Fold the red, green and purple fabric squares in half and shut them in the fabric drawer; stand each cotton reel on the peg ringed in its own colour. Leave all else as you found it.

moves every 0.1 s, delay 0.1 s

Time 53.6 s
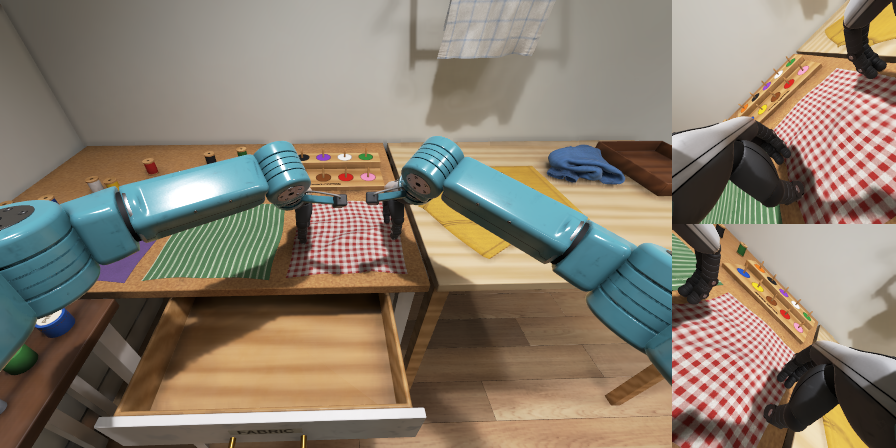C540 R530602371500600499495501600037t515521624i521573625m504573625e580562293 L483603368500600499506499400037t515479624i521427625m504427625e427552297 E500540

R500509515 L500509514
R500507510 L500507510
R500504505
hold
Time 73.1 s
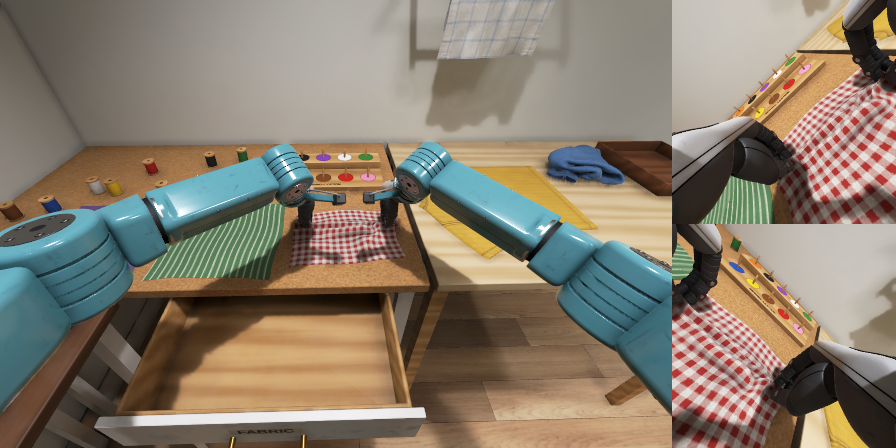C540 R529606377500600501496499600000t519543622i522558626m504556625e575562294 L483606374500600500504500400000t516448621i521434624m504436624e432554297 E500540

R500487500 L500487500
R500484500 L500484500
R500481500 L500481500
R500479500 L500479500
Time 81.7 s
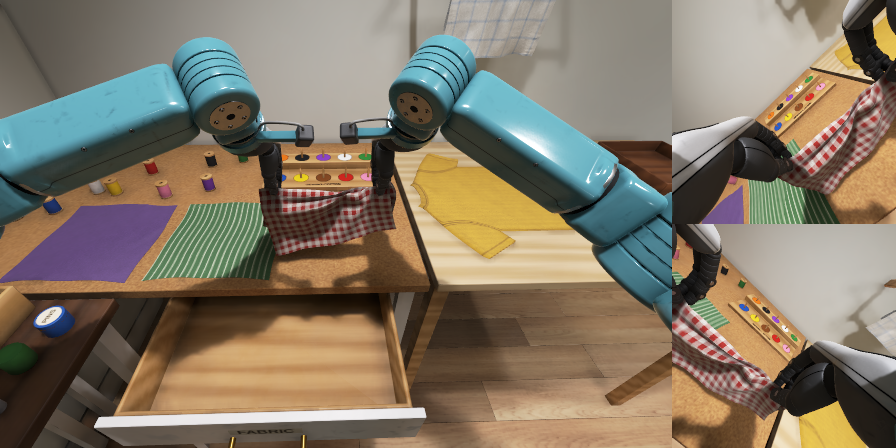C540 R518570353500600500496500600000t519543622i522558626m504556625e579549296 L471570350500600500504500400000t516447622i520433625m505436624e409538292 E500540

R488500474 L488500473
R488501473 L488502474i500518494m500507497
R488502474 L488504475
R489507476 L490508476
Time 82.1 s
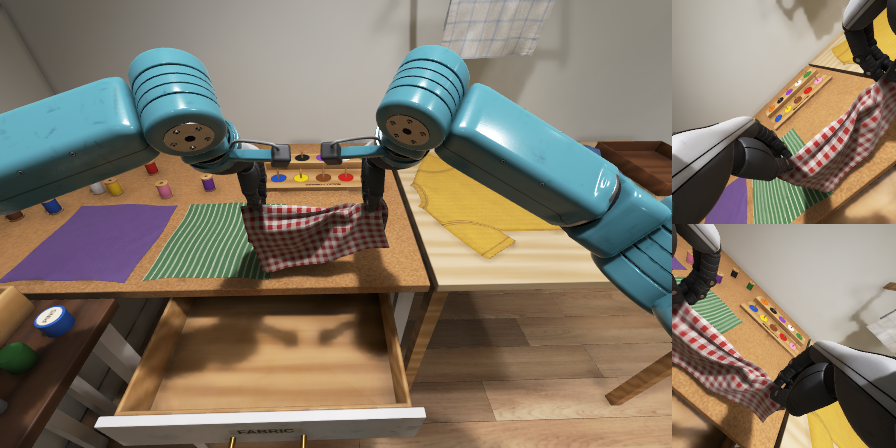C540 R513570341500600500496500600000t519543622i522558626m504556625e579551296 L466570339500600500504500400000t516446622i521433625m505436624e401539288 E500540

R491514479 L491514479e485504490
R494521486 L494520486
R497526492 L497525492
R498529497 L499529497
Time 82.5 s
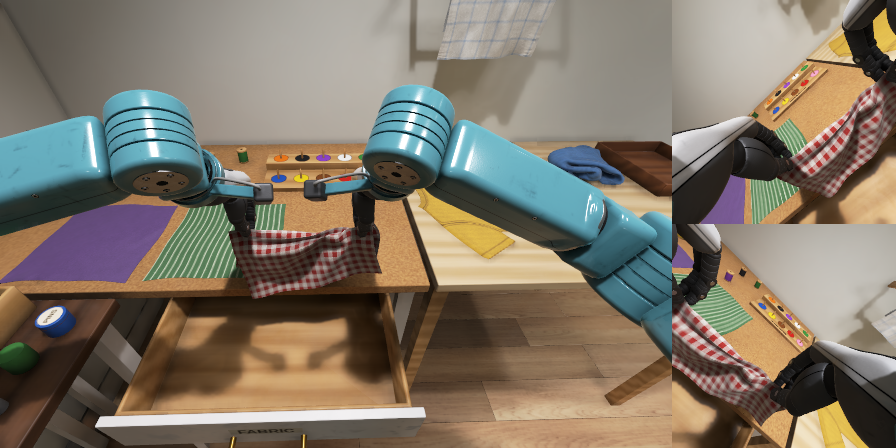C540 R510579335500600500496500600000t519543622i522558626m504556625e579556295 L464579332500600500504500400000t516446622i521433625m505436624e396543285 E500540

R499529500 L499529500
R500529500 L500529500
R500529500e505512495 L500529500
R500529501 L500529500
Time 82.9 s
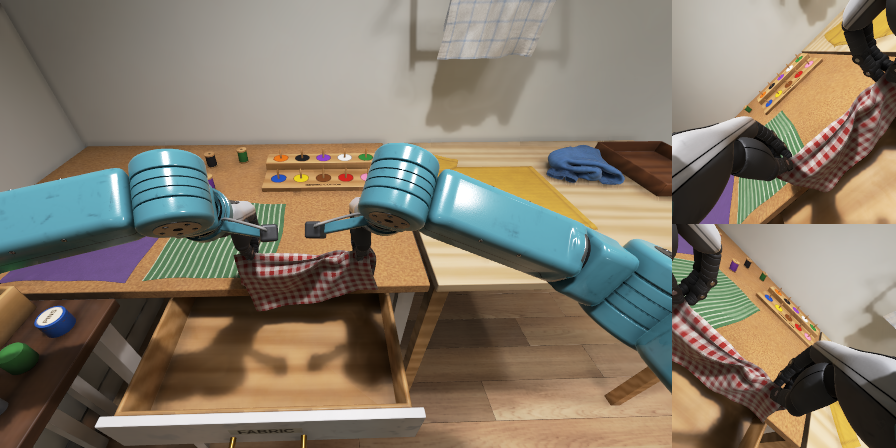C540 R510591335500600500496500600000t519543622i522558626m504556625e580563293 L464591332500600500504500400000t516446622i521433625m505436624e395550283 E500540

R500528501 L500528501
R501523500 L500523501e499509498
R501516500 L500516501e499505499
R500508500 L500508500
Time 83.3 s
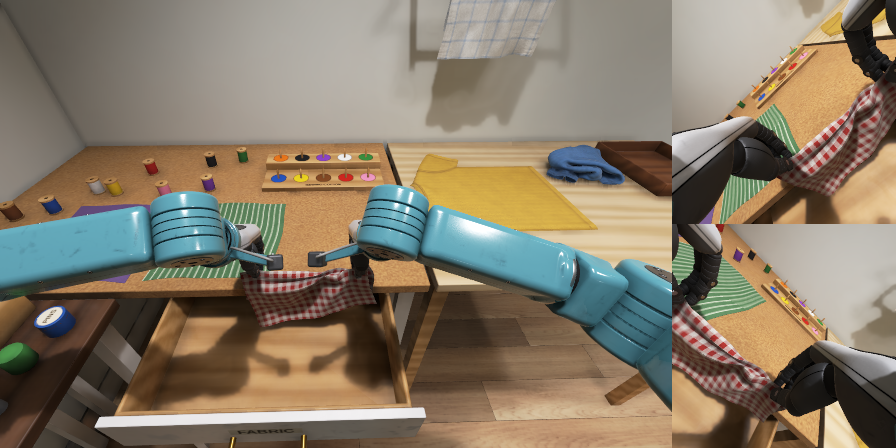C540 R510601335500600500496500600000t519543622i522558626m504556625e581567291 L463601332500600500504500400000t516446622i521433625m505436624e395554282 E500540

L500503500
hold
hold
hold
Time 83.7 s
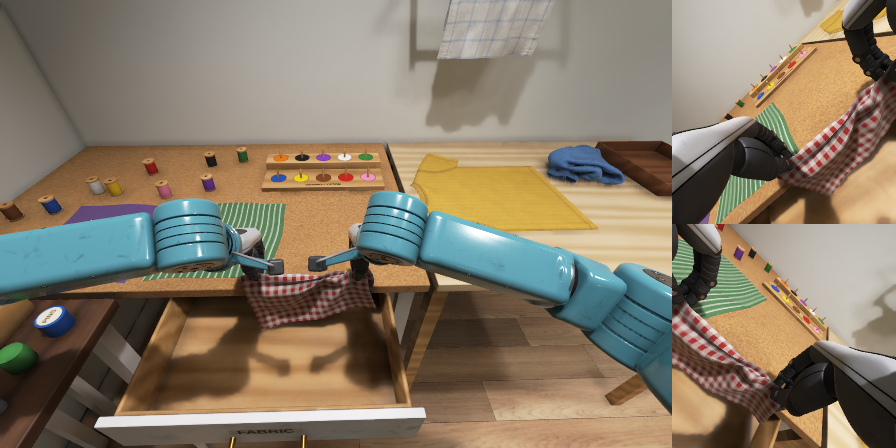C540 R510601335500600500496500600000t519543622i522558626m504556625e581567291 L463602332500600500504500400000t516446622i521433625m505436624e395554282 E500540

hold
hold
hold
hold
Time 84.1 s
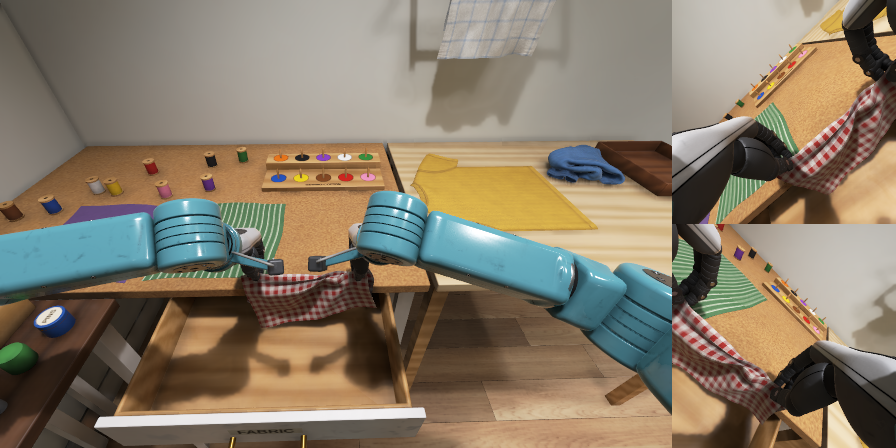C540 R510601335500600500496500600000t519543622i522558626m504556625e581567291 L463602332500600500504500400000t516446622i521433625m505436624e395554282 E500540

hold
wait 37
R500503498 L500503497
R500507496 L500506493
R500511494 L500510490
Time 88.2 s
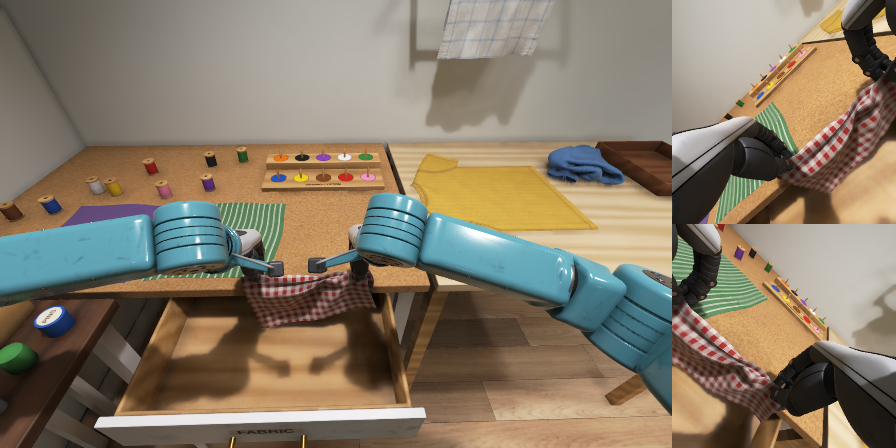C540 R510603334500600500496500600000t519543622i522558626m504556625e581568290 L463603331500600500504500400000t516446622i521433625m505436624e395555282 E500540

R499513492 L500513488
R499513491 L500514486
R499514491 L500514486
R500514491 L500514486
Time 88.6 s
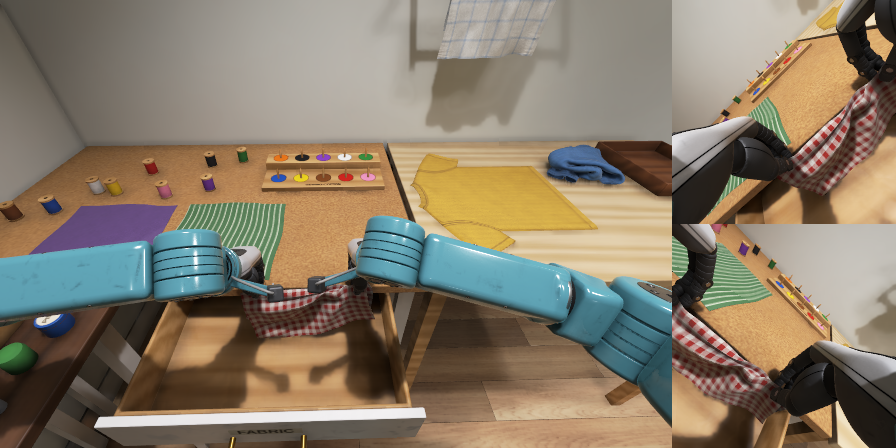C540 R510608330500600500496500600000t519543622i522558626m504556625e582572288 L464608325500600500504500400000t516446622i521433625m505436624e394558280 E500540

R500514491 L500514486
R499514491 L500514486
R499514491e502505497 L500514486
R500514490 L500515486
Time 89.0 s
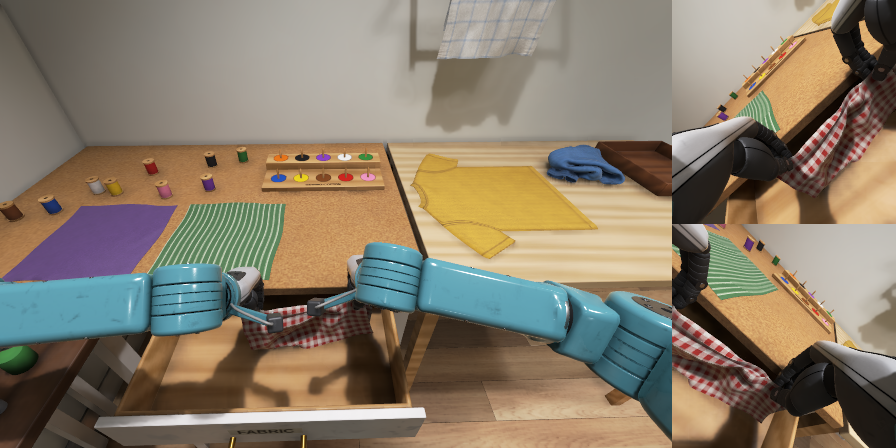C540 R510615326500600500496500600000t519543622i522558626m504556625e582575287 L464615319500600500504500400000t516446622i521433625m505436624e393562278 E500540

R500512490 L500514487e498505496
R500512489 L500513488e498504496
R500512489 L500512489e499505497
R500513489499500500500 L500511490499500500500
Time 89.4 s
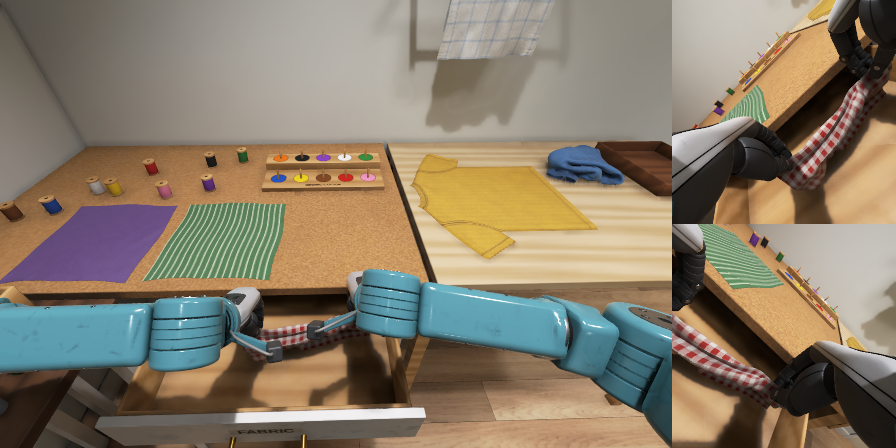C540 R510620322500600500496500600000t519543622i522558626m504556625e583578285 L464620314500600500504500400000t516446622i521433625m505436624e392565277 E500540

R500512489 L499511490
R500511488499500500500 L500510490499500500500
R500510487 L500510490499500500500
R501511488499500500500 L500511491
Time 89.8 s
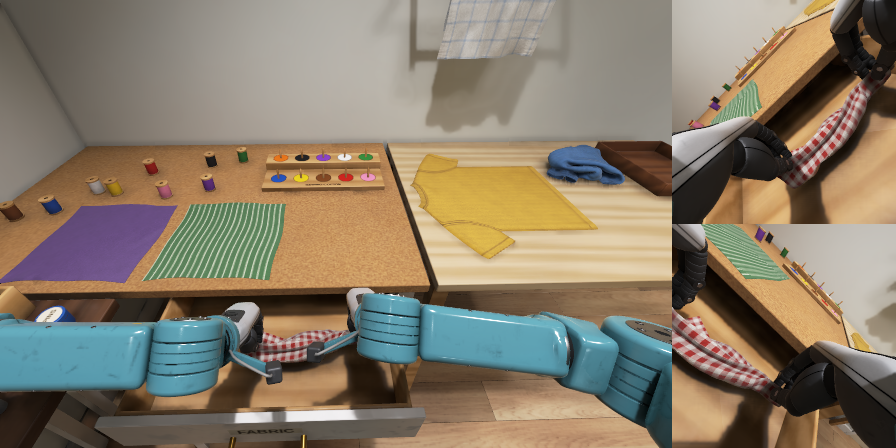C540 R510625317500600499496501600000t519543622i522558626m504556625e584581282 L464625310500600498504498400000t516446622i521433625m505436624e392567275 E500540

R501511488 L500511491499500500500
R500510488499500500500 L500511491
R500510488498500500500 L500510491499500500500
R501511487 L500510491499500500500
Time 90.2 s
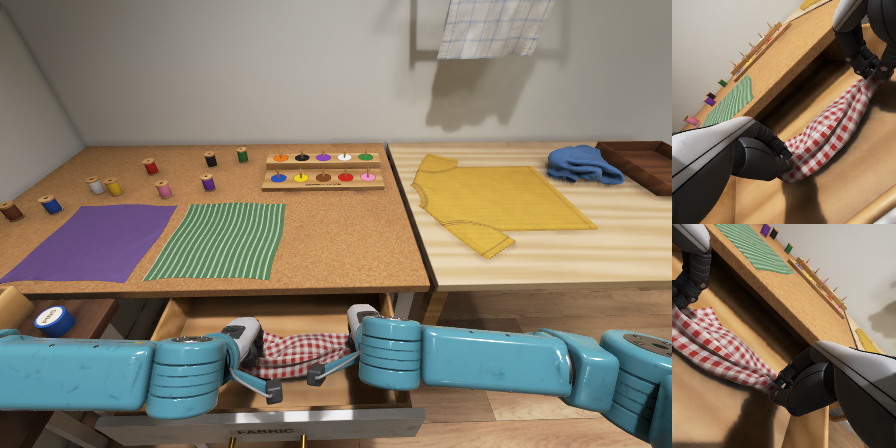C540 R510629312500600497496503600000t519543622i522558626m504556625e584584280 L463629306500600497504497400000t516446622i521433625m505436624e392570274 E500540

R501511487 L500511490499500500500
R500511488499500500500 L500511490499500500500
R500510489e500503497 L500510491
R500508490 L500508493499500500500
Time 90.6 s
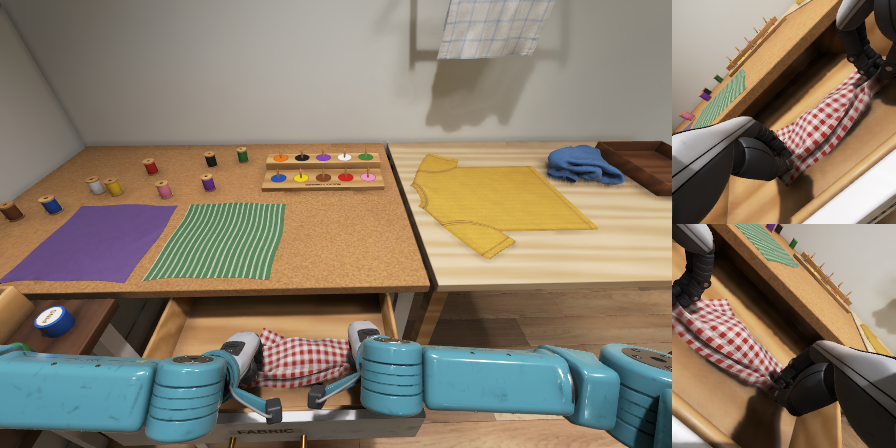C540 R510634306500600495496505600000t519543622i522558626m504556625e585586278 L463634302500600496504496400000t516446622i521433625m505436624e392573272 E500540

R501506493 L500506495
R500504496499500500500 L500504497
hold
R500500500
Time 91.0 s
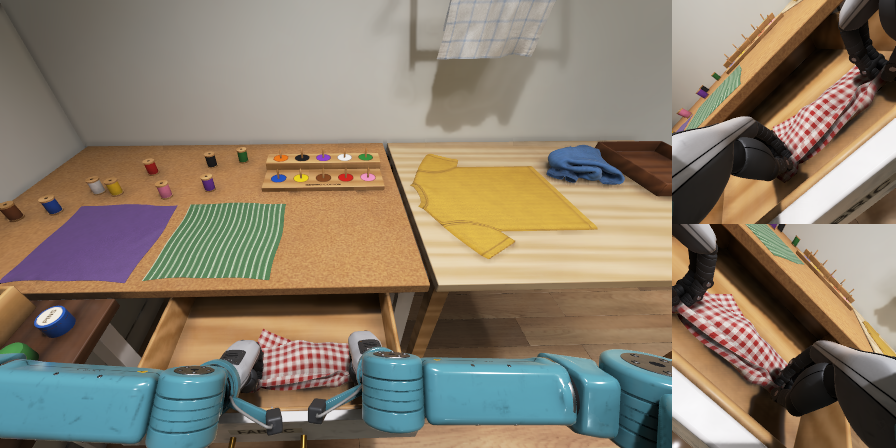C540 R510636304500600495496505600000t519543622i522558626m504556625e585587277 L463636300500600495504495400000t516446622i521433625m505436624e392574272 E500540

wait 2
Rt500523488i498479490 Lt502480489
Rt499513494i498487494m500496497 Lt501492495i499513496m500504498
Rt498495500i500500498m500505499 Lt499513501i500505499m499500500
Rt498484502i503509500m500511500 Lt499522502i500501500m500497501
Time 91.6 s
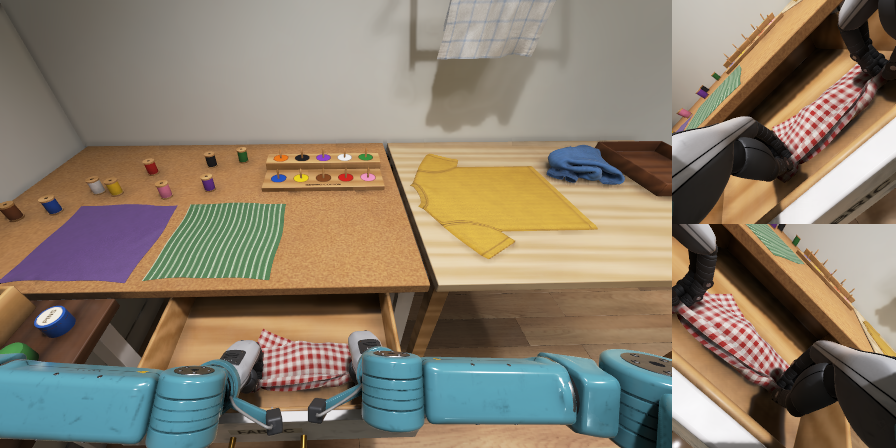C540 R510636304500600495496505600000t517543622i519558625m504557625e585587277 L463636300500600495504495400000t516449622i521434625m504436624e392574272 E500540

Rt498482502i502510500m500511500 Lt499525503i501498501
Rm500508501 Lt499520502i500496501m500497501
Rt500494501m500503501 Lt500509501
hold
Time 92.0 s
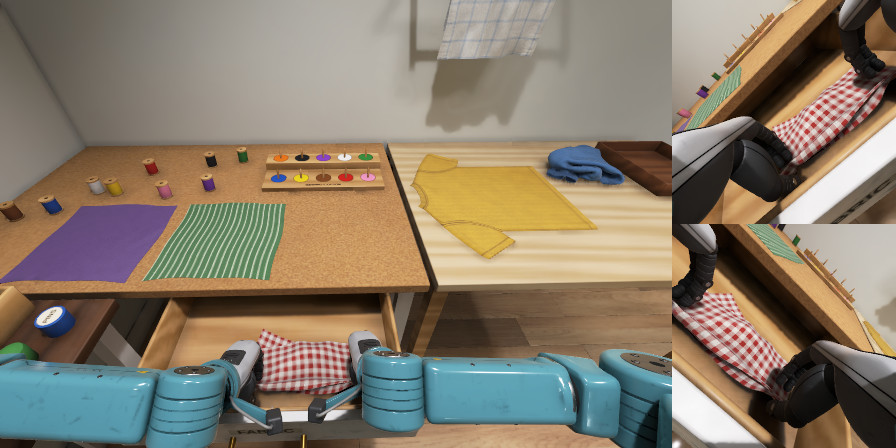C540 R510636304500600495496505600027t515526624i521568625m504568625e585587277 L463636300500600495504495400026t515474624i521433625m504433625e392574272 E500540

Ri500499500m500499500
Rt500501500i500499500
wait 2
R500497500 L500497500
R500493500 L500493501
R500489500 L500489501
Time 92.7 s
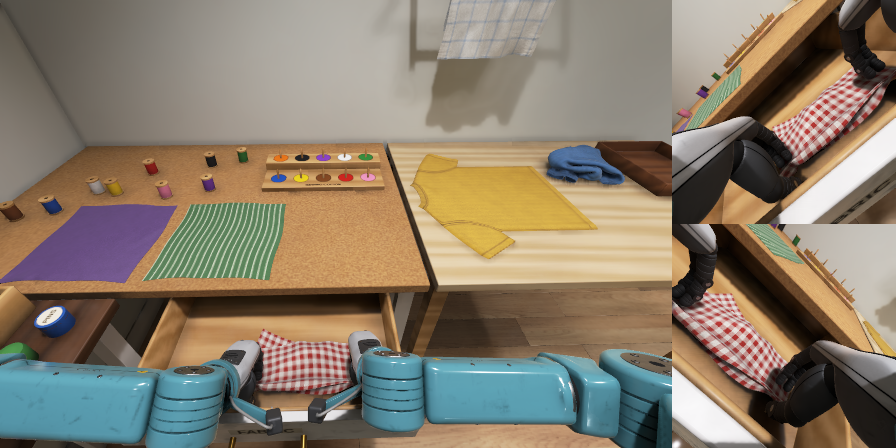C540 R510635304500600495496505600026t515526624i521567625m504567625e585587277 L463635300500600495504495400026t515474625i521432625m504433625e392573272 E500540

R500487500 L500487501e498491504
R500486501 L500486502e498490505
R500486501 L500486503
R500486503501500500500 L500486504
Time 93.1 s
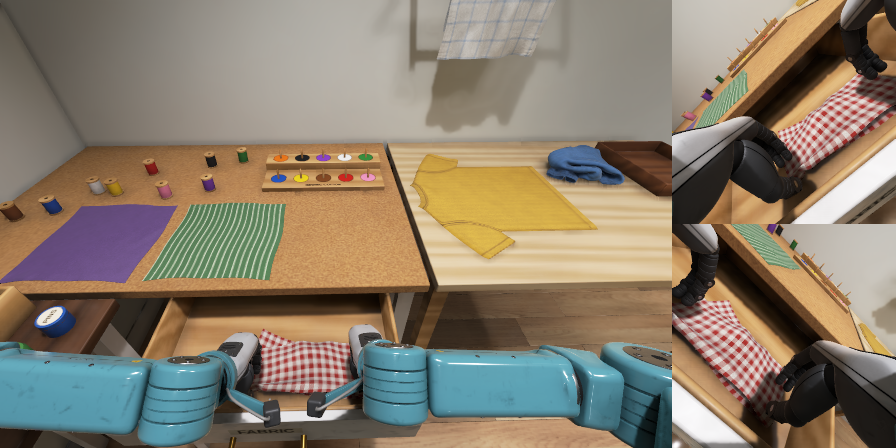C540 R510629304500600495496505600026t515526624i521567625m504567625e585585279 L463629301500600495504495400026t515474625i521432625m504433625e391570273 E500540

R500486504502500500500 L500486506501500500500
R500487504 L500488507502500500500
R500489505502500500500 L500488508502500500500
R500489506502500500500 L500488509502500500500
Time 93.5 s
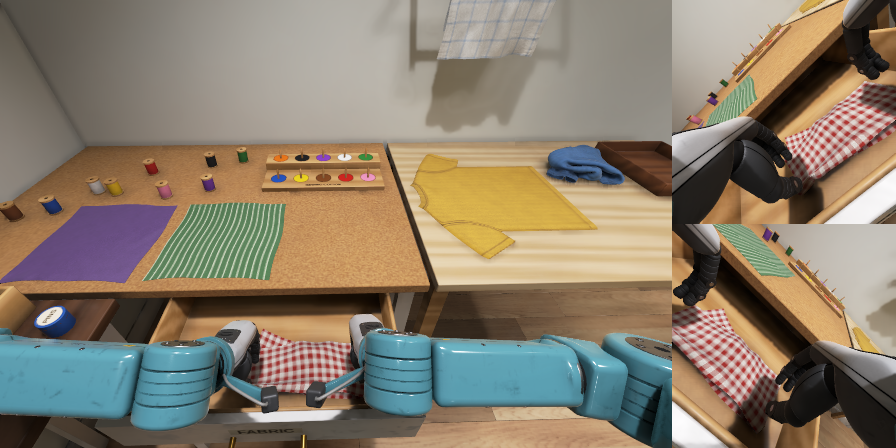C540 R510623306500600497496503600026t515526624i521567625m504567625e585583281 L463624304500600497504497400026t515474625i521432625m504433625e391567274 E500540

R500488506502500500500 L501489508502500500500
R500490505502500500500e499493506 L500491507502500500500
R500494503 L500493505
hold
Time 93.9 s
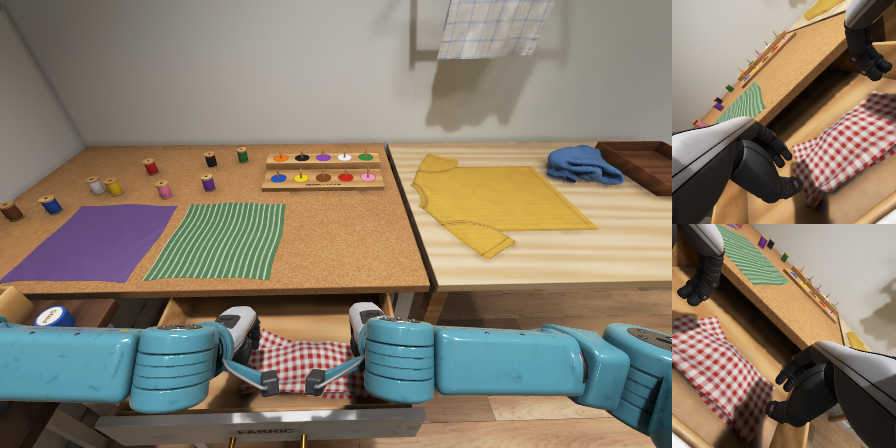C540 R510619308500600500496500600026t515526624i521567625m504567625e584581282 L463619307500600500504500400026t515474625i521432625m504433625e391566275 E500540

R500499500 L500499501
hold
L500500500
L500501500501500500500t500495500i500502500m500502500
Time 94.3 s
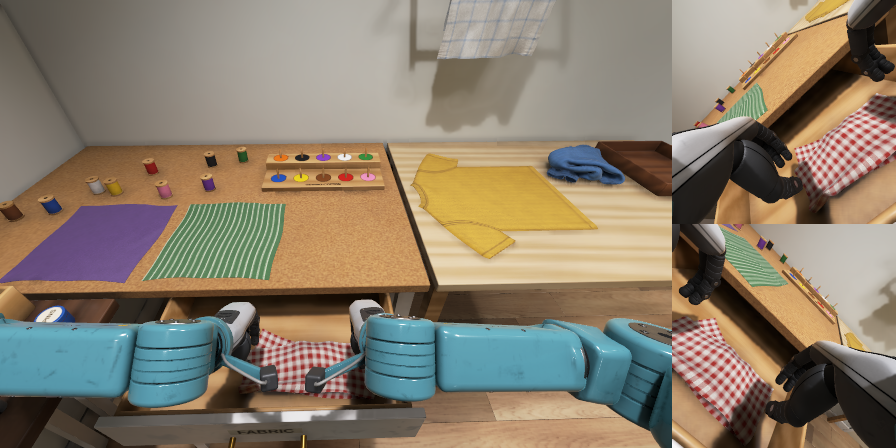C540 R510618309500600500496500600026t515526624i521567625m504567625e584581282 L463618307500600500504500400026t515474625i521432625m504433625e391565275 E500540

R501499500 L500503502502500500500t500493500i500504500m500505500
R503499500 L499506504503501500500i500504500
R504498501 L498509506504501500500t500494500i500505500m500505500
R505498500 L497512508505501500500t500495500i500505500m500505500
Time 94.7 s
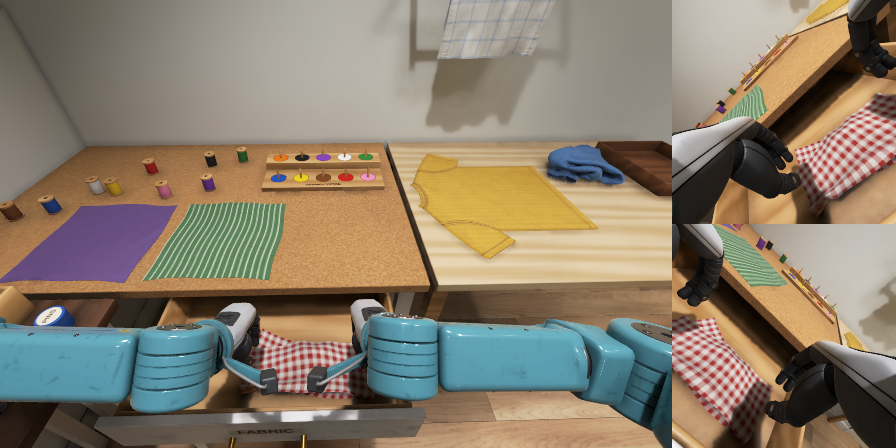C540 R511618309500600500496500600026t515526624i521567625m504567625e585580282 L463621309500600504503504400015t515467625i521437625m504438625e391567274 E500540

R505497500 L497513509506501500500t500495500i500505500m500505500e498503496
R505497500 L497513509506501500500i500505500m500505500
R506497500 L497512510506501500500t500498499i500501500m500501500
R506497500 L497513509506502500500t500493498i500504499m500502499
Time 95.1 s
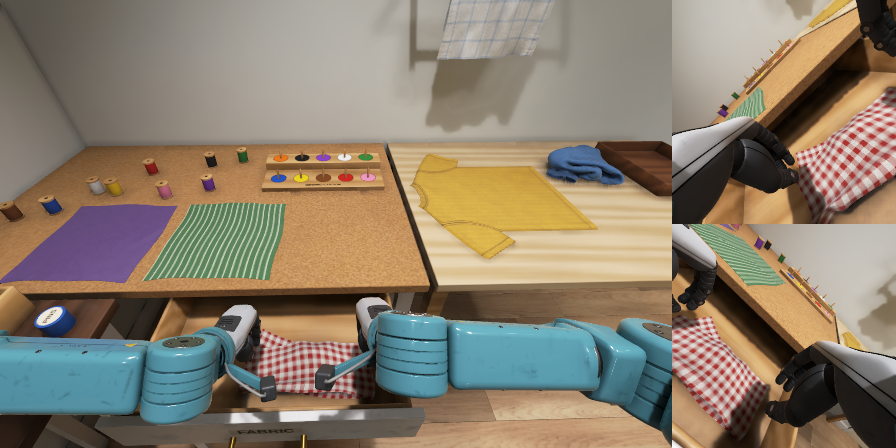C540 R514617309500600500496500600026t515526624i521567625m504567625e588580282 L462627314500599512502512401005t515462624i521442625m504443625e390569273 E500540

R505497500 L498513507506501500500t499500500i500502500m500501500
R505497500 L498513505505501500500
R504497500 L499511504t500503501
R504497500 L499510502
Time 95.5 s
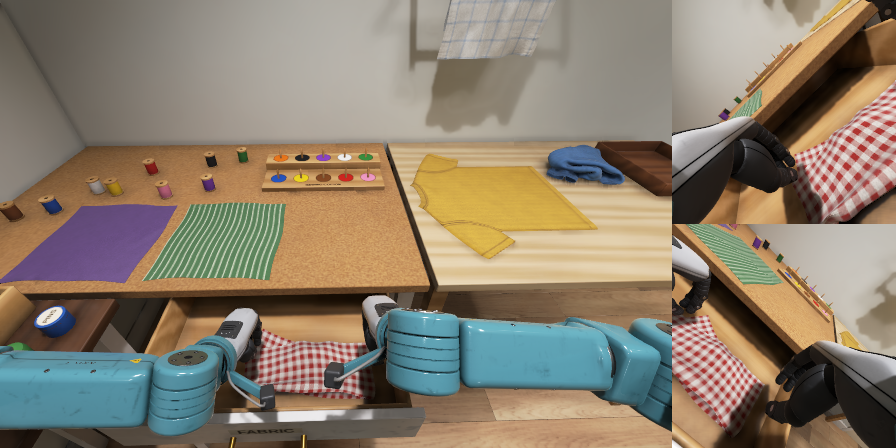C540 R516616309500600500496500600026t515526624i521567625m504567625e590579281 L461632316500598519500519402003t515462624i521444625m504444625e390572271 E500540

R503497500 L500509501
R503497500 L500509500
R503497500 L500509500
R503497500 L500508499
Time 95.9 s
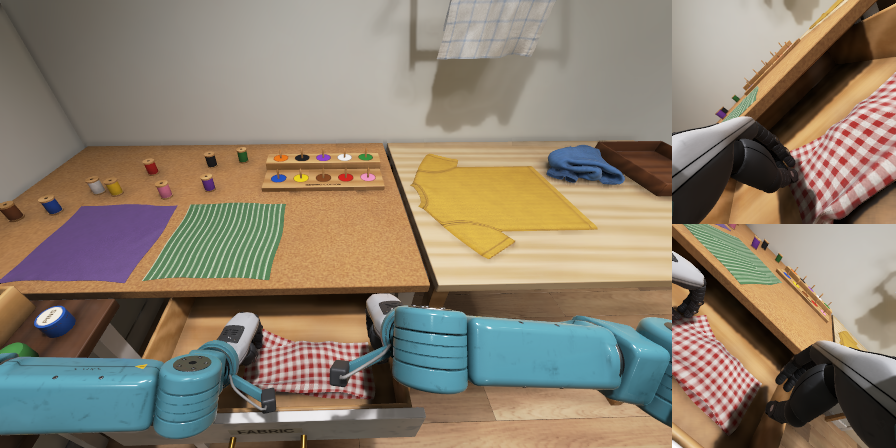C540 R517614309500600500496500600026t515526624i521567625m504567625e591578281 L461636317500598519500519402003t515462624i521444625m504444625e391574270 E500540

R502498500 L500507500
R501499500 L501505500
R501499500 L501503500
hold
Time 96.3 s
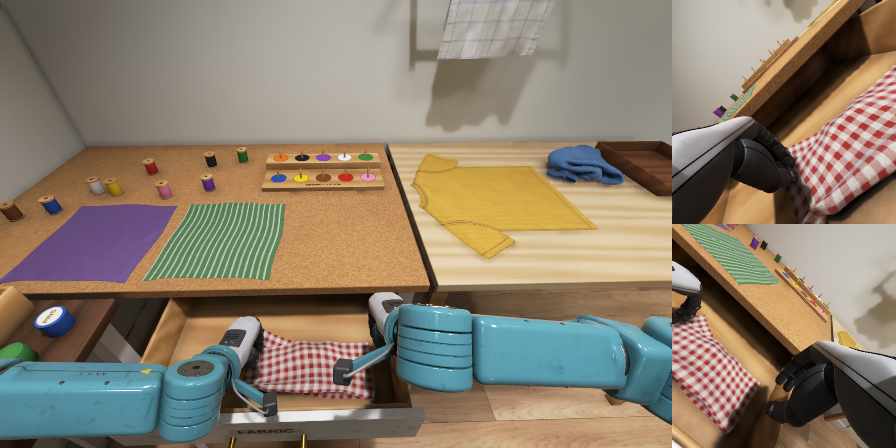C540 R518614309500600500496500600026t515526624i521567625m504567625e591578281 L461638317500598519500519402003t515462624i521444625m504444625e391575270 E500540

hold
hold
L500501501t500501500e501498503
L501501503
L502501505
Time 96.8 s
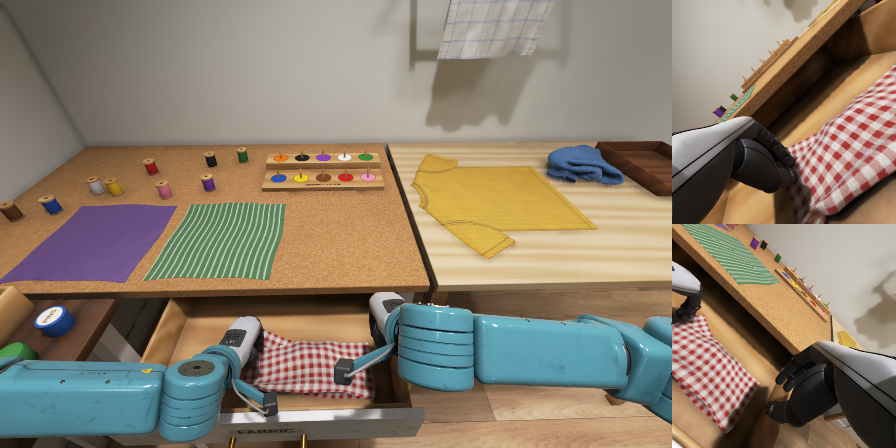C540 R518613309500600500496500600026t515526624i521567625m504567625e591578281 L461638317500598519500519402003t515462624i521444625m504444625e392574271 E500540

L503501507t501502500
L503501508
L503501507
L503501507t501501501
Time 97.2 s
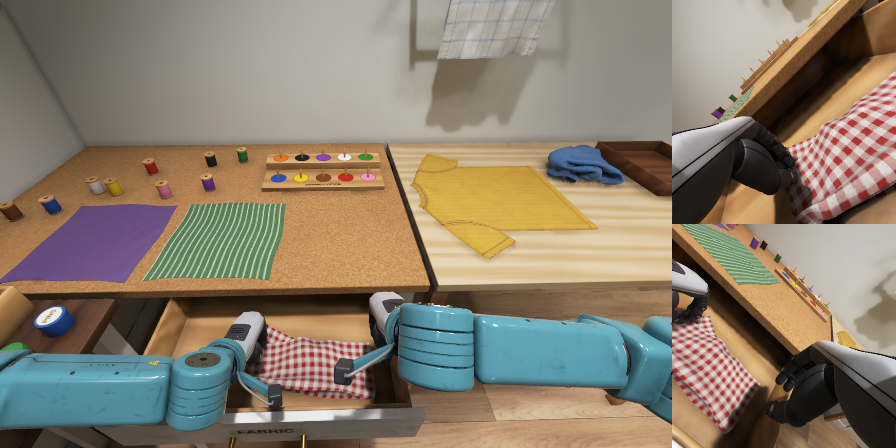C540 R518613309500600500496500600026t515526624i521567625m504567625e591578281 L463638320500598519500519402004t515463624i521444625m504444625e393574272 E500540

L503501507
L503501507
L503501507
L503501507
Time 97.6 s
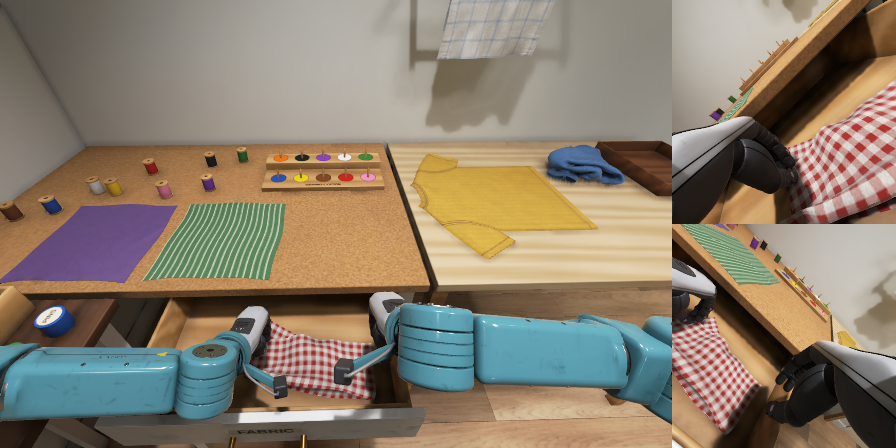C540 R518613309500600500496500600026t515526624i521567625m504567625e591578281 L464638323500598519500519402004t515463625i521444625m504444625e395574274 E500540

L503501507
L503501507
L503501508
L503501508t501500500
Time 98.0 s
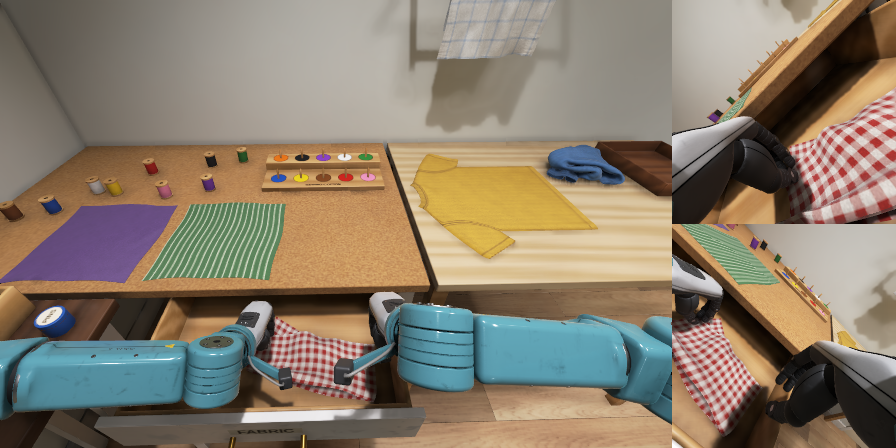C540 R518613309500600500496500600026t515526624i521567625m504567625e591578281 L465638326500598519500519402004t515463625i521444625m504444625e396574275 E500540

L503501507
L503501506
L502501504
L501501502
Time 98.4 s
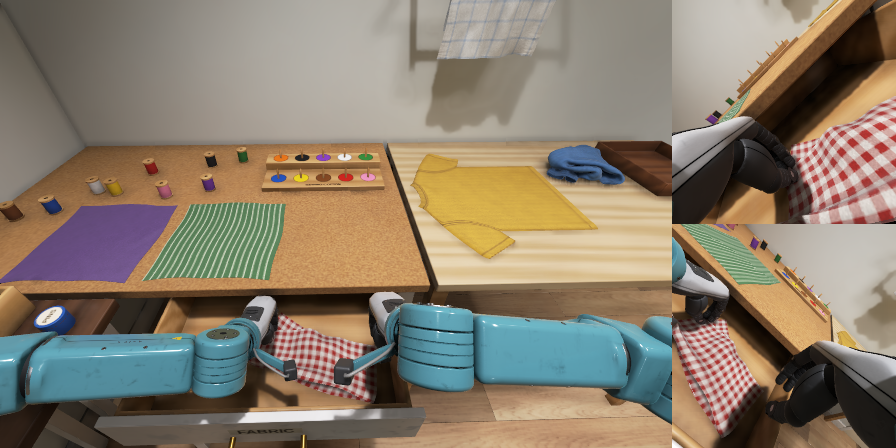C540 R518613309500600500496500600026t515526624i521567625m504567625e591578281 L466638328500598519500519402003t515462624i521444625m504444625e398574276 E500540

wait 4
L499502500
L499502497e499498500
L498502494e498499499
L497502491e497500497
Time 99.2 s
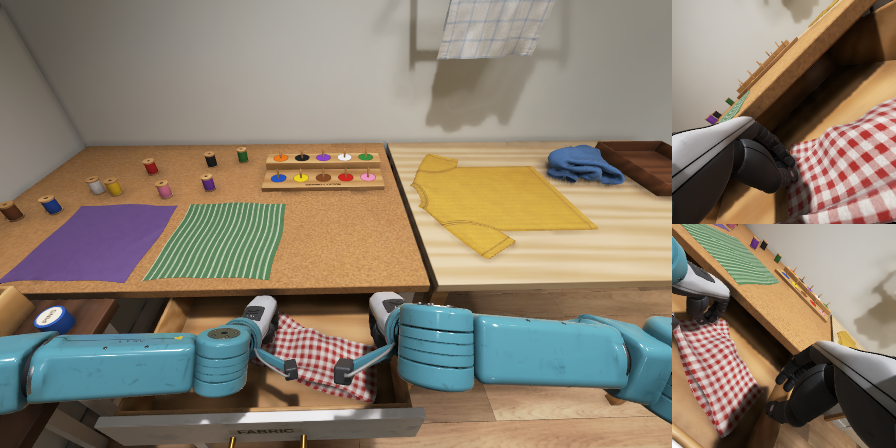C540 R518614309500600500496500600026t515526624i521567625m504567625e591578281 L466638327500598519500519402002t516461624i521444625m504444625e398574276 E500540

L497502488e495501496
L496501488t500504501
L497501488
L497502488t499504501
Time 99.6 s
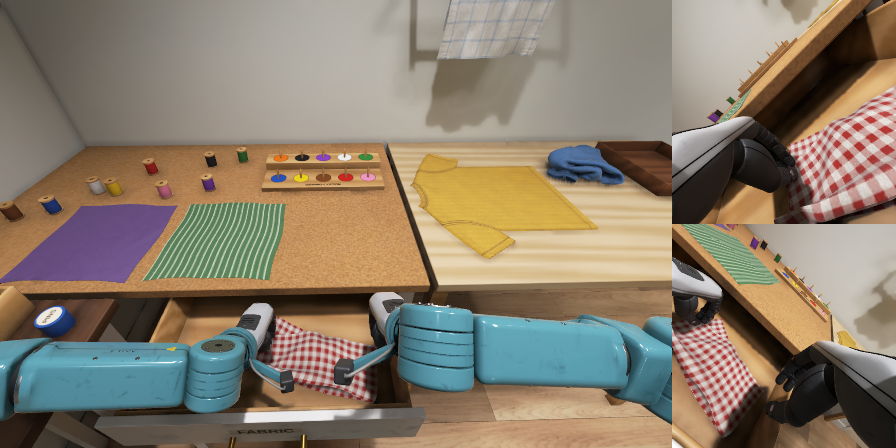C540 R518613309500600500496500600026t515526624i521567625m504567625e591578281 L465638323500598519500519402001t516460624i521444625m504444625e396574274 E500540

L497502488t499504501
L496502488t499505501
L496502488t499505501
L496502488
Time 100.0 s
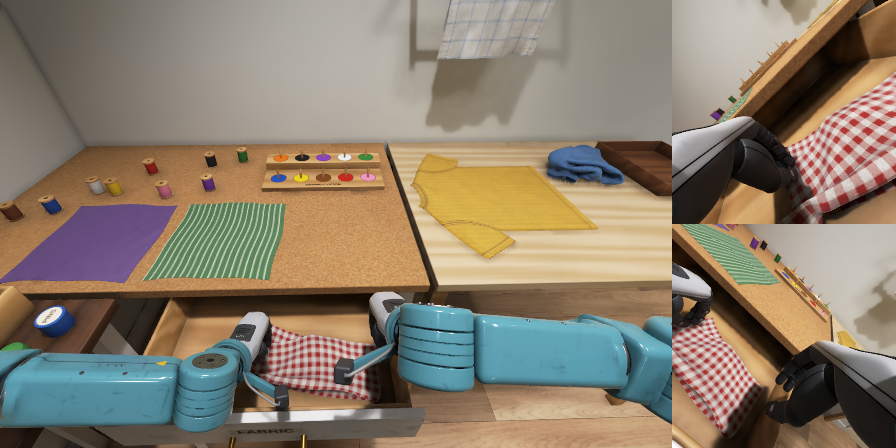C540 R518613309500600500496500600026t515526624i521567625m504567625e591578281 L464638318500598519500519402002t516461624i521444625m504444625e394575272 E500540

L497502489
L497502490t498505502
L498502493
L498502496
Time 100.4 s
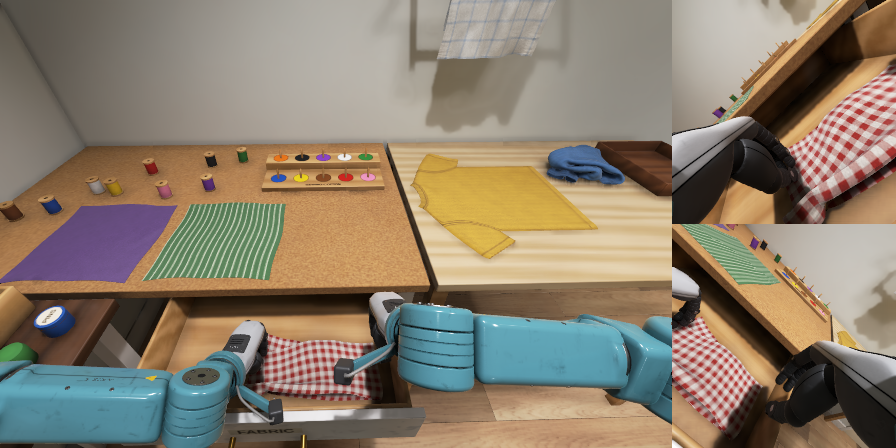C540 R518613309500600500496500600026t515526624i521567625m504567625e591578281 L463638314500598519500519402002t515461624i521444625m504444625e392576270 E500540

Lt499506501
hold
hold
L499498499t499506501
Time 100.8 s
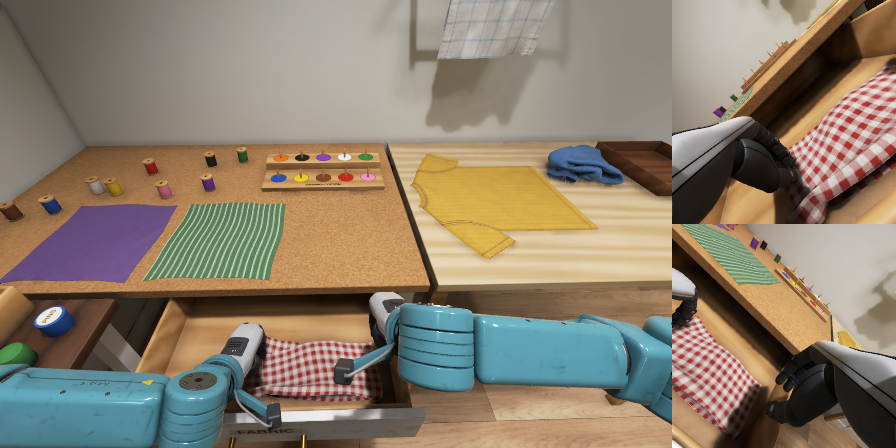C540 R518613309500600500496500600026t515526624i521567625m504567625e591578281 L463638313500598519500519402003t515462624i521444625m504444625e392576270 E500540

L499494499
L499487500t500504501e498492503
L499482501t501498500e497489504
L497481500498499500500t501496499e495488503
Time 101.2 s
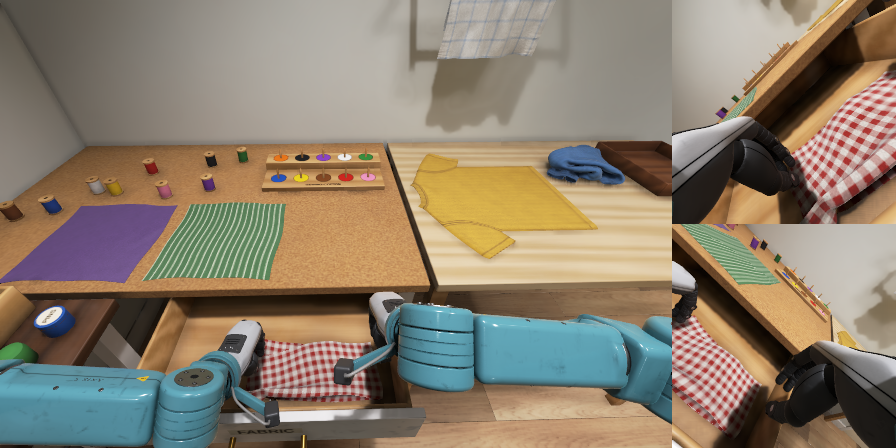C540 R518613309500600500496500600026t515526624i521567625m504567625e591578281 L462633313500598519500519402008t514467625i521444625m504444625e391573271 E500540

L494482500495499500500
L492483501493499500500
L490484501492499500500t500499500
L489484500492498500500
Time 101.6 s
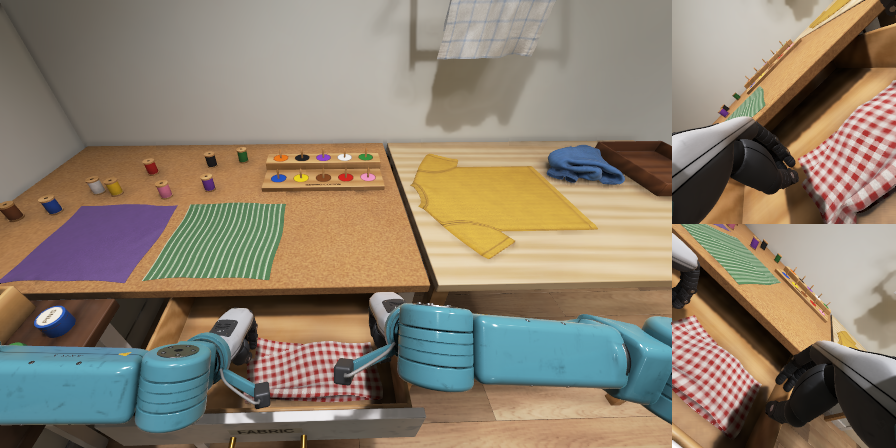C540 R518614309500600500496500600026t515526624i521567625m504567625e591578281 L459626313500600510501510401004t515463624i521444625m504444625e388567271 E500540

L490485500493498500500
L492488500494499500500
L494491501495499500500
L497495500
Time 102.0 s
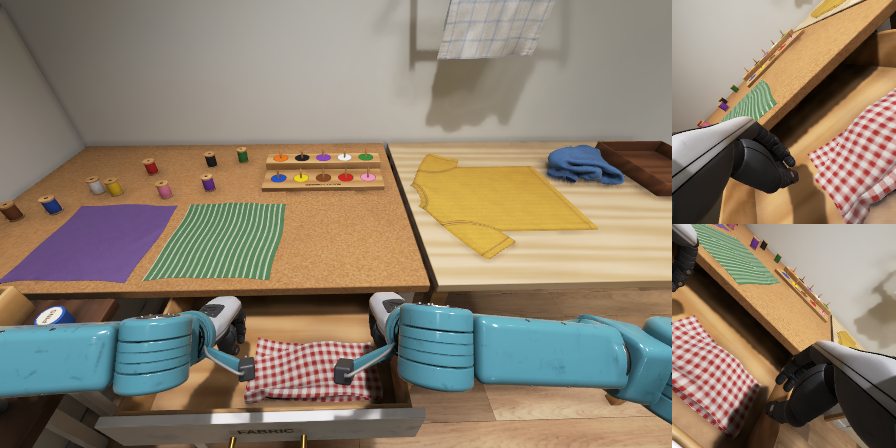C540 R518614309500600500496500600026t515526624i521567625m504567625e592578281 L456620312500600501504501400004t515463625i521444625m504444625e385562271 E500540

hold
hold
hold
L501503501t500505500i500495500m500495500
L503505502499501500500t500511500i500489500m500489500
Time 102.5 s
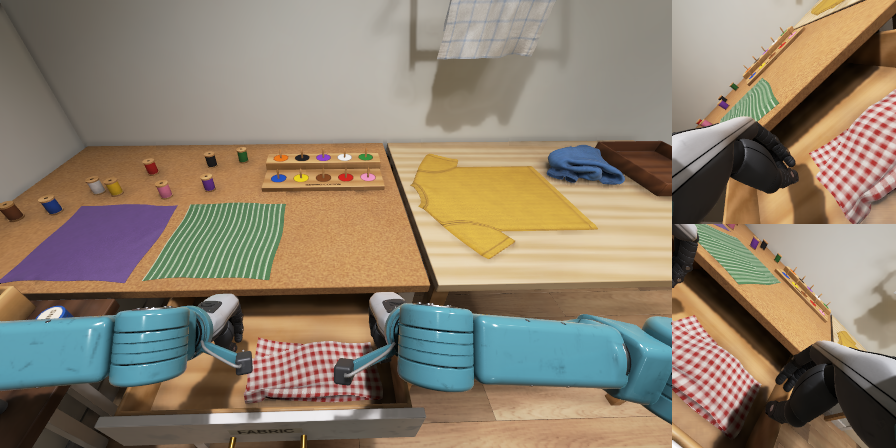C540 R518614309500600500496500600026t515526624i521567625m504567625e592578281 L456620313500600500504500400005t515463625i521443625m504443625e385562271 E500540

L506507504499502500500t500515500i500484500m500487500
L508508504499502500500m500488500
L509509504499502500500
L509509505499503500500
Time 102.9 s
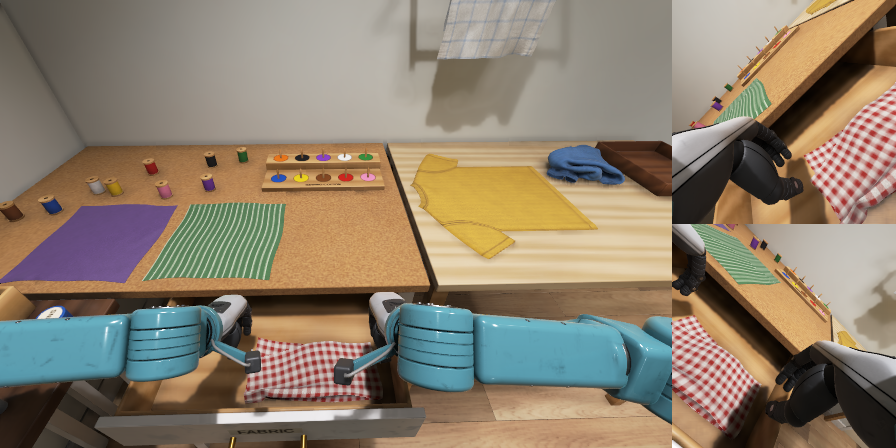C540 R518614309500600500496500600026t515526624i521567625m504567625e591578281 L459623314500600498501498400034t515477625i521428625m504429625e388564273 E500540

L509509505499503500500
L509510504499502500500e507502507
L509510504499502500500
L508509505499502500500
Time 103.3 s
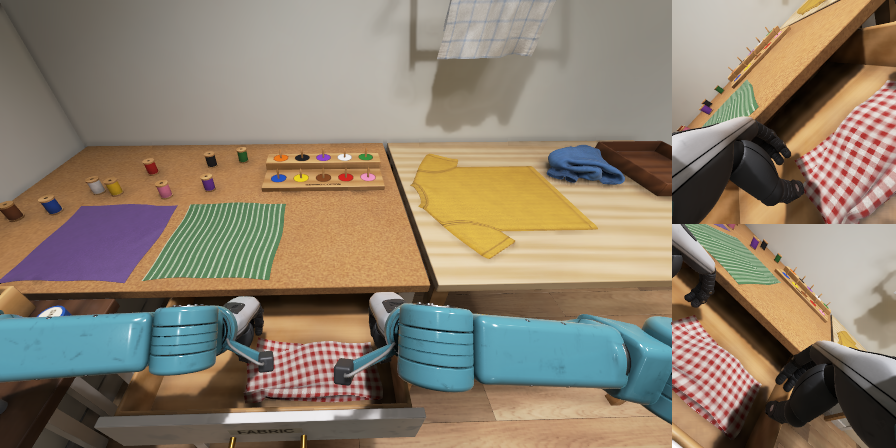C540 R518613309500600500496500600026t515526624i521567625m504567625e591578281 L462628316500600497497497400036t515478625i521427625m504428625e391565275 E500540

L507510504499502500500
L505512503
L503513501500501499500
L501513500
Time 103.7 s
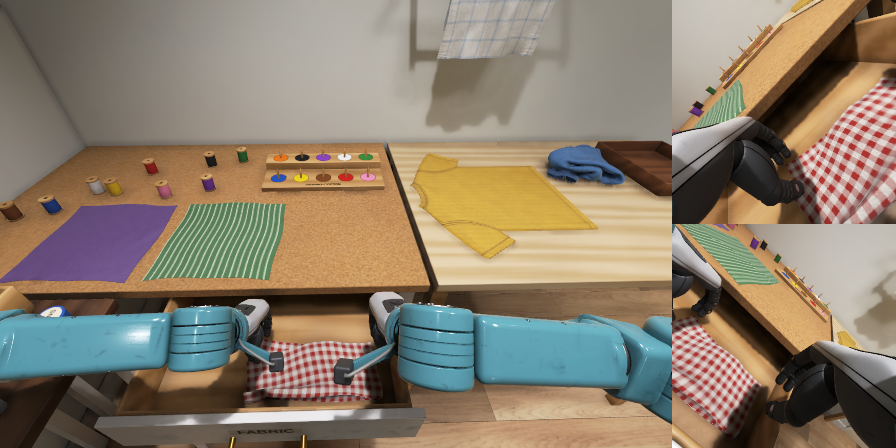C540 R518613309500600500496500600026t515526624i521567625m504567625e591578281 L465632317500600496495496400036t515478625i521427625m504428625e394568276 E500540

L500513500
L500513500
L500509500
L500506500
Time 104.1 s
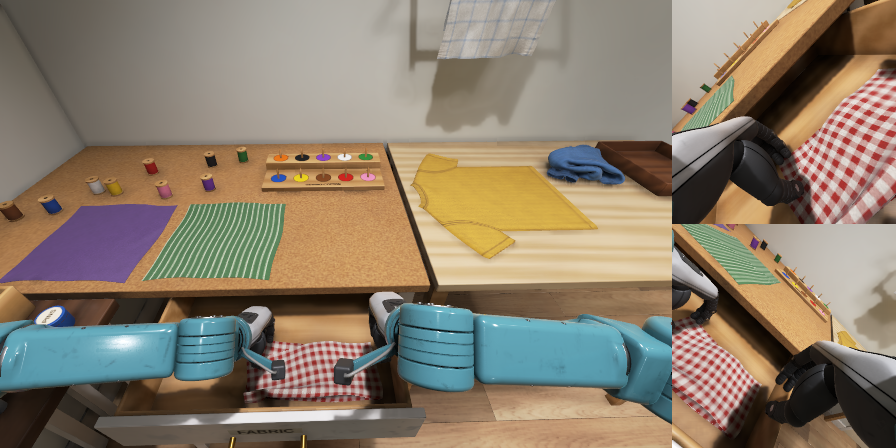C540 R518613309500600500496500600026t515526624i521567625m504567625e591578281 L465637317500600496495496400036t515478625i521427625m504428625e394570275 E500540

L500504500
hold
hold
Lt500493500i500505500m500505500
Lt500487500i500511500m500511500
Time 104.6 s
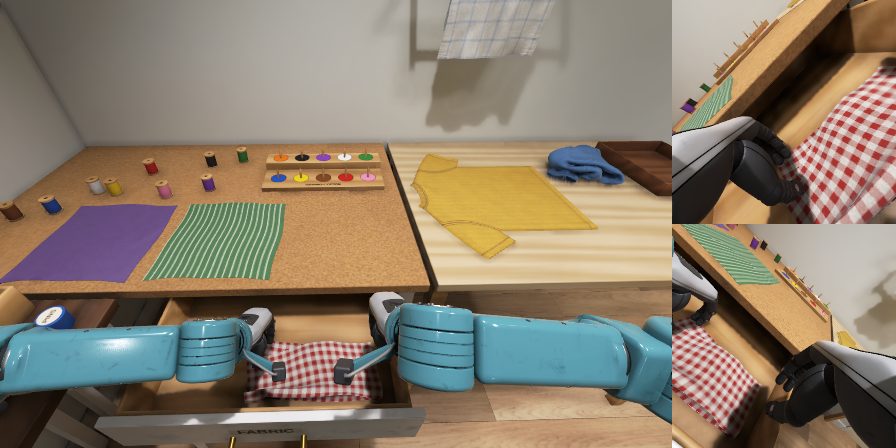C540 R518613309500600500496500600026t515526624i521567625m504567625e591578281 L465638318500600496495496400034t515477625i521429625m504429625e394571275 E500540

Li500511500m500512500
Lt500495500i500505500m500505500
L499502499
Lt501489497i500507498m500503499
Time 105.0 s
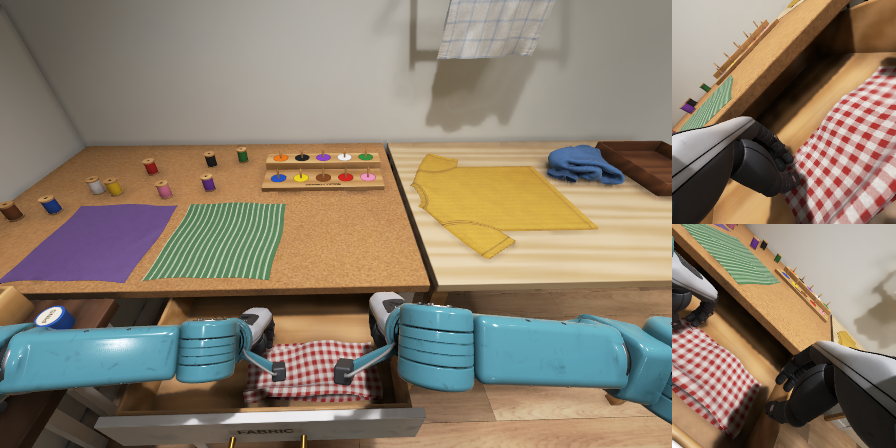C540 R518613309500600500496500600026t515526624i521567625m504567625e591578281 L465638318501600496495496400014t515467625i521438625m504438625e394571275 E500540

Lt502480493i500513496m500506498
L500502499t502480492i500513495m500507497
Lt501490496i500507498m500504499
Lt500511503i500495502m500497502
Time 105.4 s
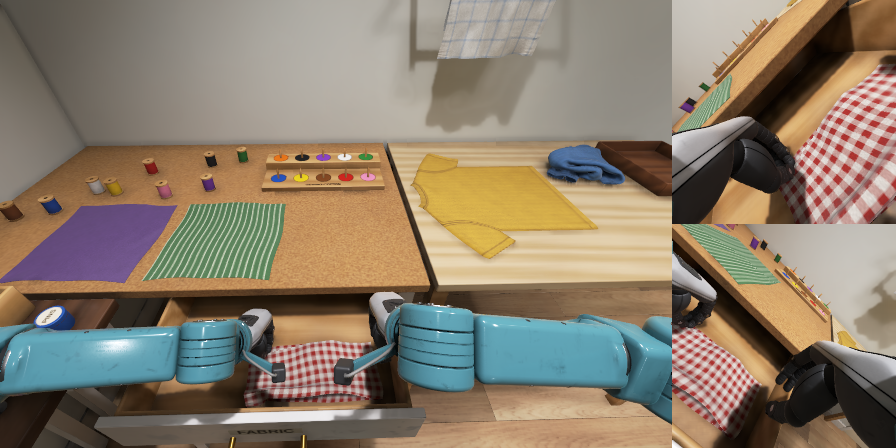C540 R518613309500600500496500600026t515526624i521567625m504567625e591578281 L465639317500600496495496400000t515454620i521445623m504445623e394571275 E500540

Lt500512504i500494503
hold
Li500494502
hold
